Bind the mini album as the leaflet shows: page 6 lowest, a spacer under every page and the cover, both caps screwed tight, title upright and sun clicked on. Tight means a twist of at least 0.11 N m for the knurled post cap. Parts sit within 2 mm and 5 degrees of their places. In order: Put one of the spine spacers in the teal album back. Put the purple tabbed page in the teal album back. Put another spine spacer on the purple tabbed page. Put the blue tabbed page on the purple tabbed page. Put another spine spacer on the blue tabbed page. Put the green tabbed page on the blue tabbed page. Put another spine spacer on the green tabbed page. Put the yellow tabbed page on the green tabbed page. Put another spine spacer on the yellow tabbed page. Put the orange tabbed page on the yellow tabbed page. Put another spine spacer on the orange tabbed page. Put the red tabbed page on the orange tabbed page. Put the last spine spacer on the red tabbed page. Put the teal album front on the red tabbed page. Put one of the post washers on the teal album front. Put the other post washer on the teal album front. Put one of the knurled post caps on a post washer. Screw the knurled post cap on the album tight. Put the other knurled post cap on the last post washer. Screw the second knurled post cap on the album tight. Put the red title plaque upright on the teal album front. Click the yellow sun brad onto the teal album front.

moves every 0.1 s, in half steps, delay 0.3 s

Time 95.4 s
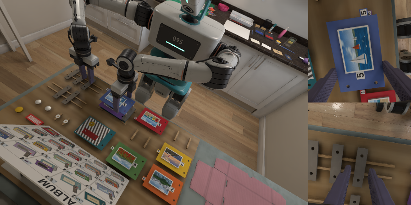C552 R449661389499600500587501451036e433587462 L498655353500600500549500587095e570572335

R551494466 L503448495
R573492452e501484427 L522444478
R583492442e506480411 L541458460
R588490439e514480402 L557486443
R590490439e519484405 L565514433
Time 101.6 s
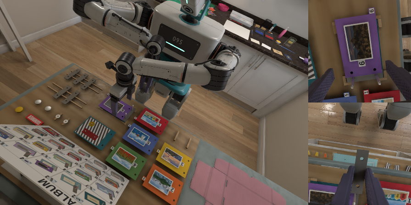C552 R523650376500600501588500452023e454572404 L497659353501600500549500587108e568575336

hold
L502504498
L502518500e496498503
L500532500e494506503
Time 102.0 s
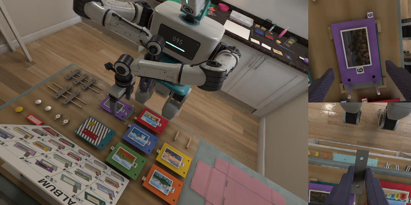C552 R523650376500600501588500452023e454572404 L496661354500600500549500587108e567576336

L500534500e494514501
L502530498e496516499
L502516498498500500500e500510498
hold
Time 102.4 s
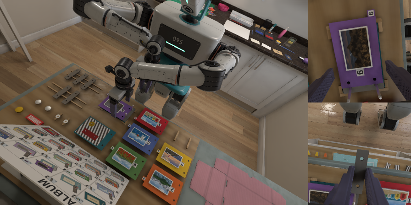C552 R523650376500600501588500452023e454572404 L497667354500600500549500587108e566577336

hold
L500500500500500500460
L500500500500500500460
L500500500500500500460
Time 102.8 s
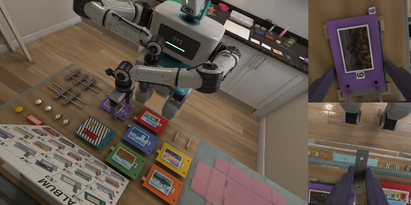C552 R523650376500600501588500452023e454572404 L497669353500600500549500587108e566579336

L500500500500500500460
L500500500500500500490
L500500500500500500490
L498498500500500500490
L498486502
L498472502
L498458500
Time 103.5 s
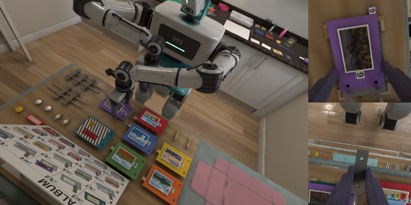C552 R523650376500600501588500452023e454572404 L497669353500600500549500587095e566579336

L500448500
L504448499
L508458499
L511478496502500500500
